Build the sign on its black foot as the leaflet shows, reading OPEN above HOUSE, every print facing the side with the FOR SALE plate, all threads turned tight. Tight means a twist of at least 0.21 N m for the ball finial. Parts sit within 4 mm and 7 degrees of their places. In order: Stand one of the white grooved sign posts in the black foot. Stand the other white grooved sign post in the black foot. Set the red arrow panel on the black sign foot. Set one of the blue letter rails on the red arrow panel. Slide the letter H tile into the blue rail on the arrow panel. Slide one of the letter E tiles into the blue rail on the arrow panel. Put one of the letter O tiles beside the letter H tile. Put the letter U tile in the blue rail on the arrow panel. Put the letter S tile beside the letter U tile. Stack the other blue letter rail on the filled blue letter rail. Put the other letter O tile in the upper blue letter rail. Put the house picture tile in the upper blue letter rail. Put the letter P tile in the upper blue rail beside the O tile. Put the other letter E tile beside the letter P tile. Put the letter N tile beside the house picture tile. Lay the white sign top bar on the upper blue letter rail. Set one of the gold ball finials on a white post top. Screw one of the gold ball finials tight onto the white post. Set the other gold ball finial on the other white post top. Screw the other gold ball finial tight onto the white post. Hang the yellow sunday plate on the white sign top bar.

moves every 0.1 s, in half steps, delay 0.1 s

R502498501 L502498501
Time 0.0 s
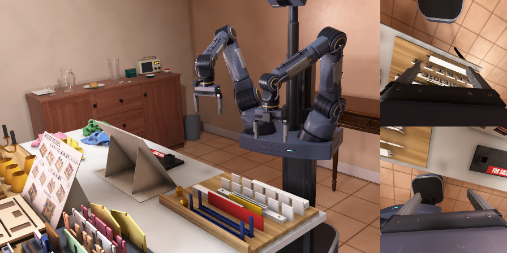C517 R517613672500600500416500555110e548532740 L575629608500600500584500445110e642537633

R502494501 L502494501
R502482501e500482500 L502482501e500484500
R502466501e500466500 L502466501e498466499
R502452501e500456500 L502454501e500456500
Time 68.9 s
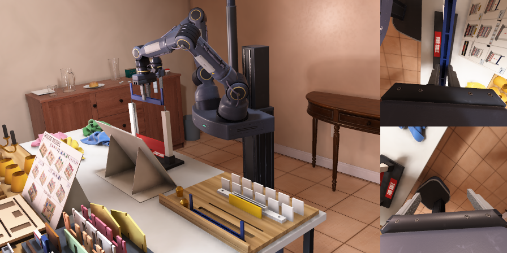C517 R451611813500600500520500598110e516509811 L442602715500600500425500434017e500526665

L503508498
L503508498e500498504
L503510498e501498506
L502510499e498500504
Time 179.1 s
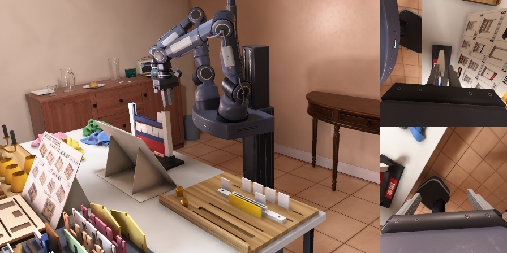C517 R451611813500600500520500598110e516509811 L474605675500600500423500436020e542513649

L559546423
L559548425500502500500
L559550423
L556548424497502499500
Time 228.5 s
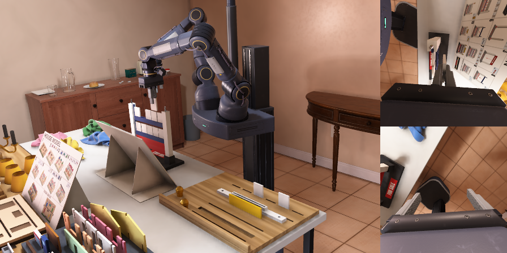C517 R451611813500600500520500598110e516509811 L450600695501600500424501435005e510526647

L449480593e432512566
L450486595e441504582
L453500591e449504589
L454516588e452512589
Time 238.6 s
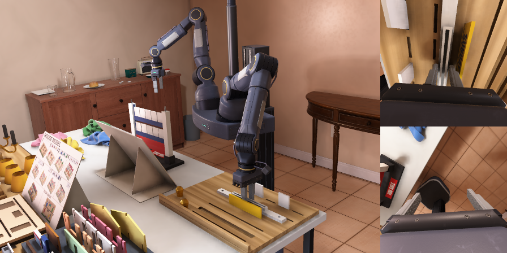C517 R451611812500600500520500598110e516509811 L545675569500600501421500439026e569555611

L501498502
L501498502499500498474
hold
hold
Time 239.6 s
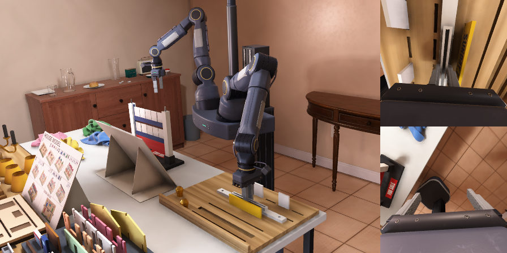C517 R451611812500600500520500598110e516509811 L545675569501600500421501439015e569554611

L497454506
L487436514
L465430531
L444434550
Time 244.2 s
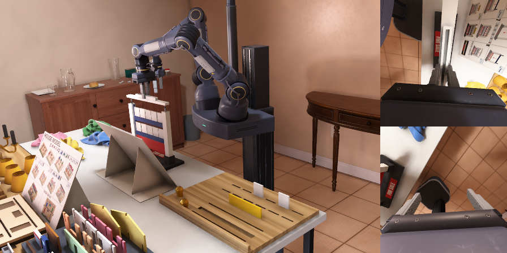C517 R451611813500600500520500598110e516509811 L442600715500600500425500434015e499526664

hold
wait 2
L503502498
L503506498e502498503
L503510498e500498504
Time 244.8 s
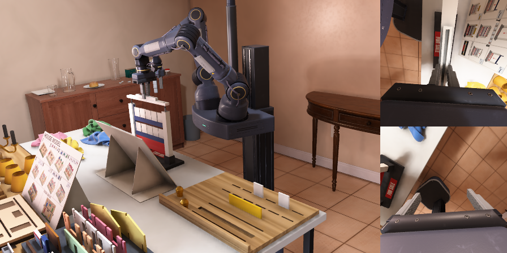C517 R451611813500600500520500598110e516509811 L442601715500600500425500434015e500526664

L503508498e499500503
L503510498e498500501
L504510500e498500501
L505510497e496502505
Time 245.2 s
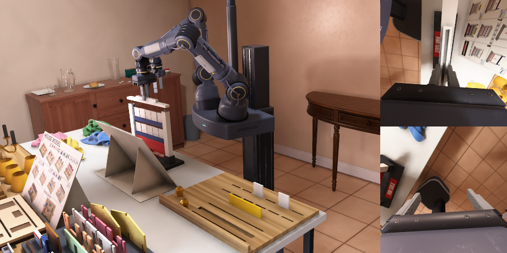C517 R451611813500600500520500598110e516508811 L442603715499600501425500434015e500525664

L505512497
L503514498
L503514498
L505514497
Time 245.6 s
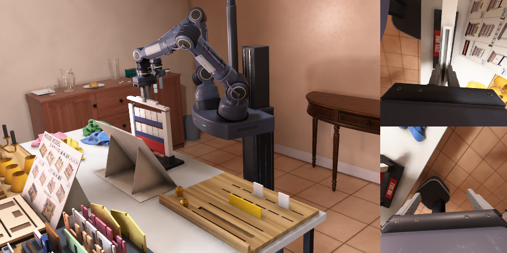C517 R451611813500600500520500598110e516509811 L442605715499600501425500434016e500526664

L502498499500500500500
L503498498499500498500
hold
hold
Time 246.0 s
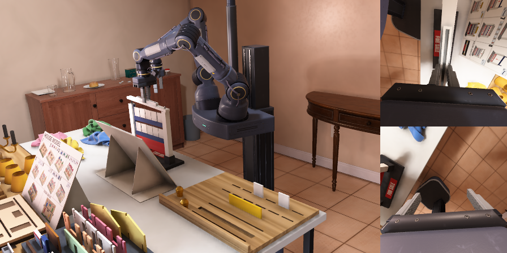C517 R451611813500600500520500598110e516509811 L442605715499600501425500434015e500526664

hold
hold
L503492498496500498500
L503486498
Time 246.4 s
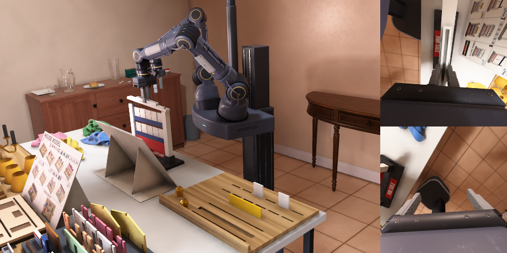C517 R451611813500600500520500598110e516509811 L442605715500600500425500434015e499526665

L503482498
L503482498
L503488498
hold
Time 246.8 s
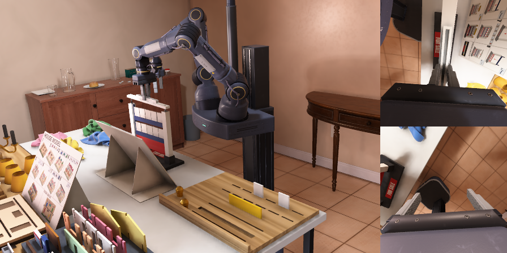C517 R451611813500600500520500598110e516509811 L443602715501600500425500434015e500525665

L502498499
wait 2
L502496499499500498500
L503494501495500496500
L501492502495500496500
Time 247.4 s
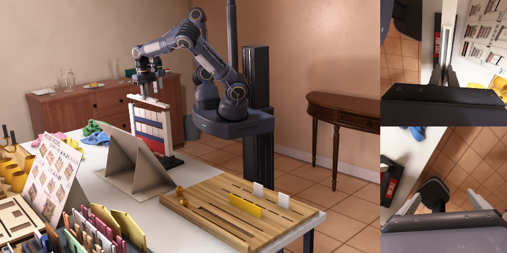C517 R451611813500600500520500598110e516509811 L442601715502600498425500434015e499525666

L503492501495500496500
L502496499496500498500
L502498499
hold
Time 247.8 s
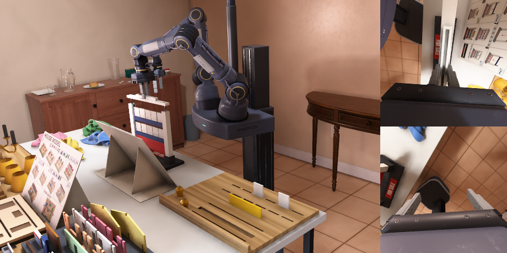C517 R451611813500600500520500598110e516509811 L442600715504600496425500434015e498526668

hold
L504500500
L503504501
L503506501
L502508499
L503508498
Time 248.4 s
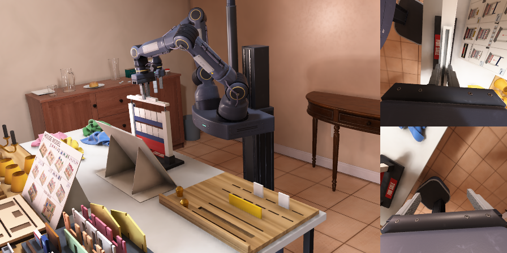C517 R451611813500600500520500598110e516509811 L442602715504600496425500434015e498526668

L503508498
L503508498
L502508499
L502510499
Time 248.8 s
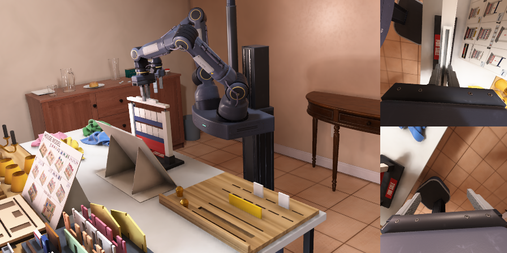C517 R451611813500600500520500598110e516509811 L442604715504600496425500434015e497527668

L502510499
L503508498
L503508498
L503508498
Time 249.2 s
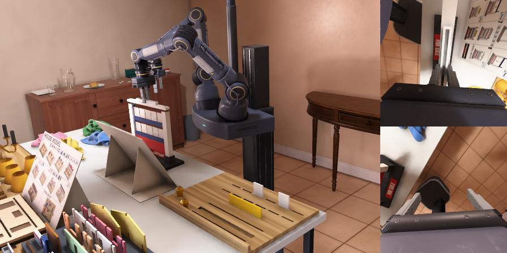C517 R451611813500600500520500598110e516509811 L442606715504600496425500434015e497527668

L503508498
L502506499
L502504499
L502502499
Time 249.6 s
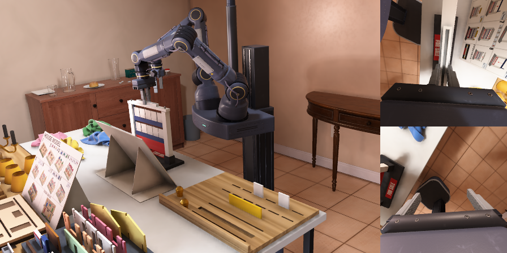C517 R451611813500600500520500598110e516509811 L442608715504600496425500434015e496528668

hold
hold
L502500499500500500511
hold
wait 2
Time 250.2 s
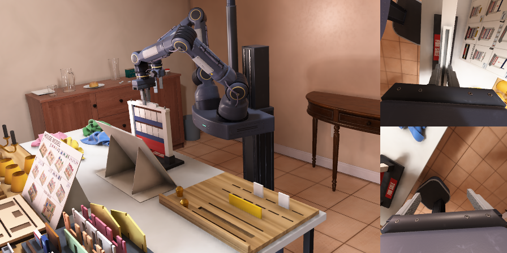C517 R451611813500600500520500598110e516509811 L442608715504600495425500434022e496528668

L504500500
hold
L503494498
L503484498
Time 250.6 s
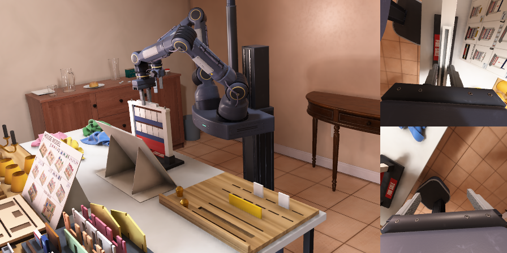C517 R451611813500600500520500598110e516509811 L442608715504600495425500434026e496528668

L503466498
L504448495
L509446479500502500500
L517460449500506500500
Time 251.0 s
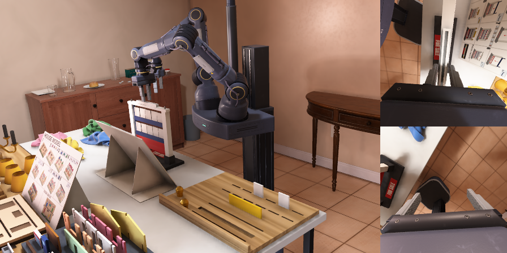C517 R451611813500600500520500598110e516509811 L443600714504600495425500434026e500525667

L525486422500512500500
L531506404500520500500
L533520403500528500500
L530526403501534502500
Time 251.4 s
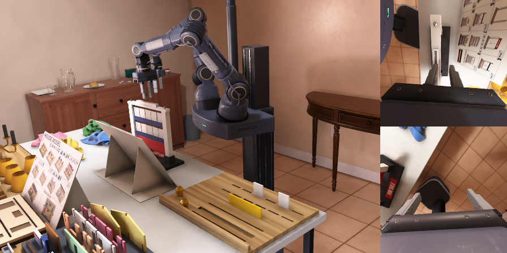C517 R451611813500600500520500598110e516509811 L447598697503600495418500443026e510522656

L529528405501536502520
L529528410500536500500
L529528410500536500500
L528528408502536499500
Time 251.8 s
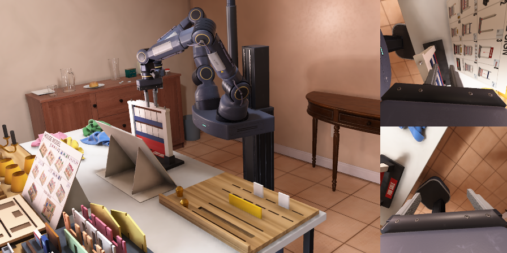C517 R451611813500600500520500598110e516509811 L453605677502600495405500468026e520521646

L530528407502538499500
L530530407501538502500
L528530408501538502500
L528528411500536500500
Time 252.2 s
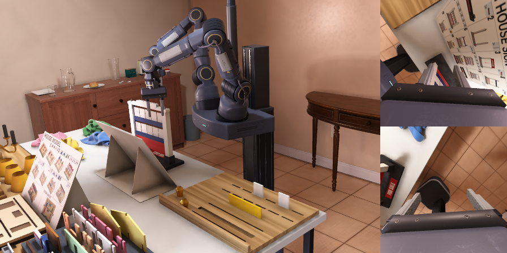C517 R451611813500600500520500598110e516509811 L459612657500600497400500495046e529522639

L529528410500538500500
L531528409500538500500
L530528407500538500500
L528528411500536500500
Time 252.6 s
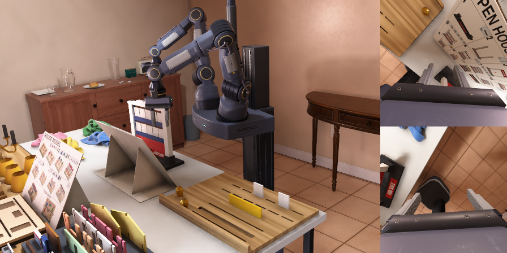C517 R451611813500600500520500598110e516509811 L465618637499600497403500523046e536524633

L528530408500538500500
L529530410500538500500
L529532410500538500500e520532463
L529532410500538500500
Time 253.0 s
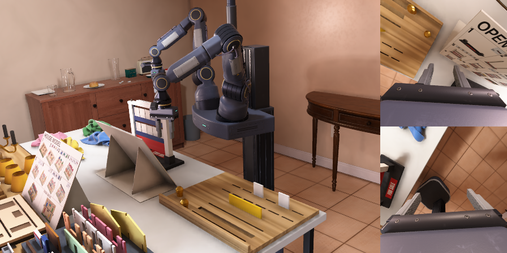C517 R451611812500600500520500598110e516509811 L471625617499600498413500549046e540530626

L529536410500536500500
L528538415500536500500
L527542418500538500500
L527544418500536500500
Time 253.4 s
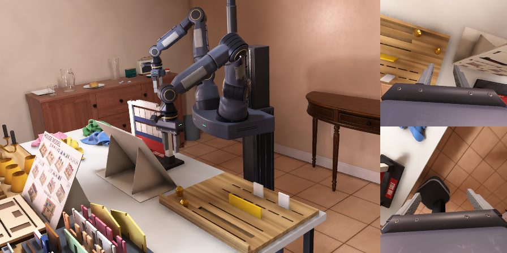C517 R451611812500600500520500598110e516509811 L477633598499600500430500571046e543539618

L527550418499536498500
L526558421499538498500
L524566429500532500500
L523578434500526500500
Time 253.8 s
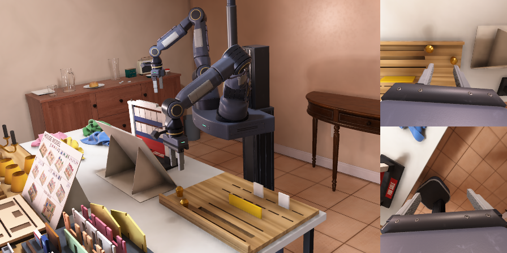C517 R451611812500600500520500598110e516509811 L482645580500600500452500588046e544552610

L515578453499516498500
L509574472497508499500
L504556491498504501500
L502536499
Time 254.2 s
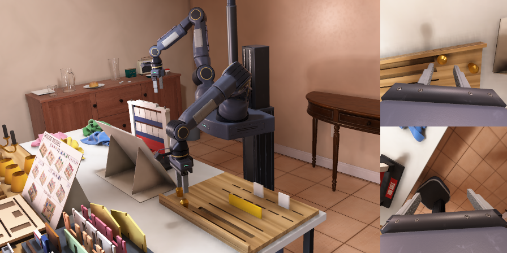C517 R451611812500600500520500598110e516509811 L485662571500600500462500592046e542565606

L501518502
L499508503
L501500502
hold
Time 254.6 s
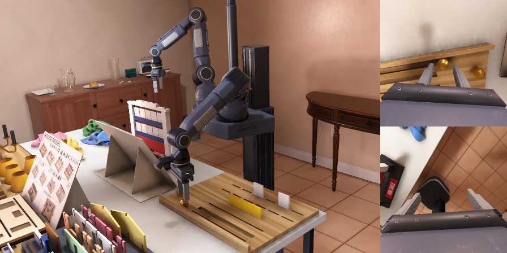C517 R451611812500600500520500598110e516509811 L485666571500600500462500593046e542566605

hold
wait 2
L500496504
hold
L499498503
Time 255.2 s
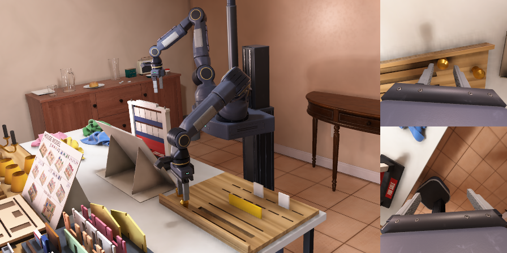C517 R451611812500600500520500598110e516509811 L485666571500600500462500593046e542566606

hold
hold
L504508500
L506518499
L506532499
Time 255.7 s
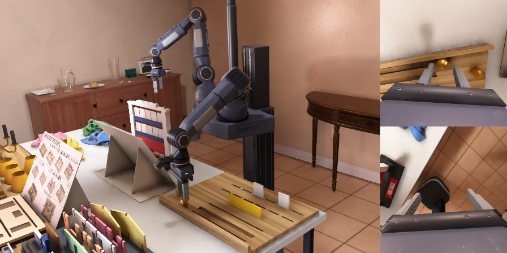C517 R451611812500600500520500598110e516509811 L485667571500600500462500593046e542567605

L503538501
L501534502
L501524502
L500514500
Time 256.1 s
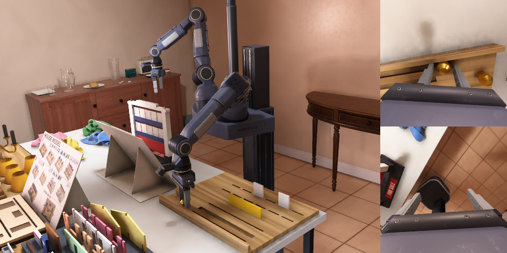C517 R451611812500600500520500598110e516509811 L485675571500600500462500593046e540572604

hold
L501498502
L501498502500500500460
L501498502500500500460
L501498502500500500460
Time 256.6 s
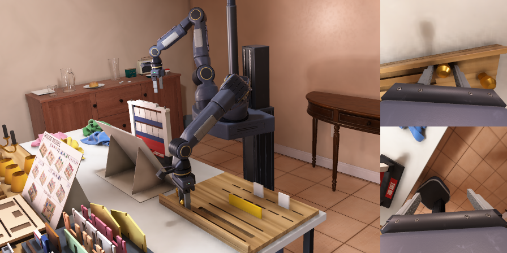C517 R451611812500600500520500598110e516509811 L485676571500600500462500592046e540573604

hold
L501498502500500500462
hold
L501496502
L501488502
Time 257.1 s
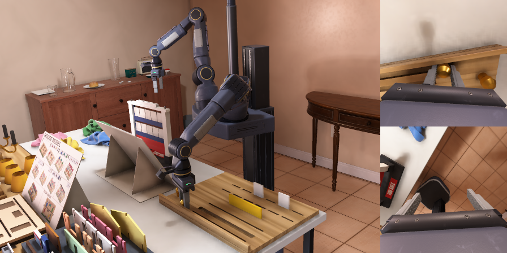C517 R451611812500600500520500598110e516509811 L485676571500600500462500592030e540573604

L501476502
L498456505
L496438514498498501500
L489426534500492500500
